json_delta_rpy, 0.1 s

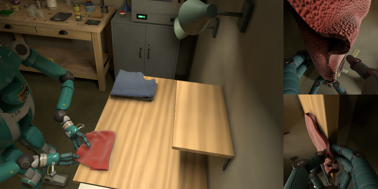R 442 -93 807, 78 49 -39, -44 0 -90, 2, tips 0 -10 144, 12 9 145, -12 11 145. L 463 -24 801, 79 -48 -39, 44 -1 90, 71, tips 0 45 145, 12 -44 147, -12 -44 147. Base. Camera 865 -614 1783, -13 74 -66, 98 20 3

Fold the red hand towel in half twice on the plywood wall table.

{"right": {"grip": 0.00}, "left": {"position": {"x": -1.4, "y": 0.2, "z": 0.0}, "grip": 0.49, "thumb": {"thumb_x": 0.0, "thumb_y": -6.0, "thumb_z": 0.0}, "index": {"index_x": 0.0, "index_y": 4.0, "index_z": 0.0}, "middle": {"middle_x": 0.0, "middle_y": 3.0, "middle_z": 0.0}}}
